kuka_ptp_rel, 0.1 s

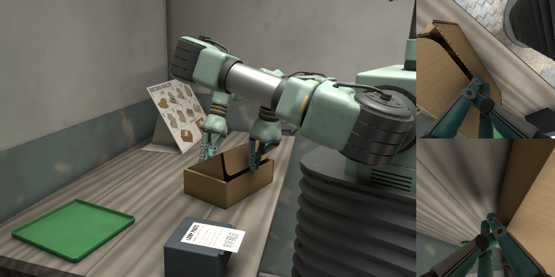R joints 86 18 -88 66 -102 84 49, 608 -15 888, 0 41 -91, -88 43 19, 25, tips 0 36 126, 7 8 154, -13 7 155. L joints 106 11 -104 120 -118 90 -98, 392 -6 920, 16 0 -99, -99 0 -16, 28, tips 0 -33 131, 8 -14 155, -15 -8 156. Torso joints 316. Base. Camera -108 798 1286, 63 -72 -29, -76 -66 0

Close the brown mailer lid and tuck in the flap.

R: GRIP(26.4)
R: SET_thumb({thumb_x 0.0, thumb_y -0.6, thumb_z 0.9})
L: PTP_REL {A1 -0.47, A2 -0.12, A3 -0.29, A4 -0.31, A5 0.12, A6 -0.16, A7 -0.28}
L: GRIP(30.4)
L: SET_index({index_x 0.1, index_y 1.0, index_z 0.0})
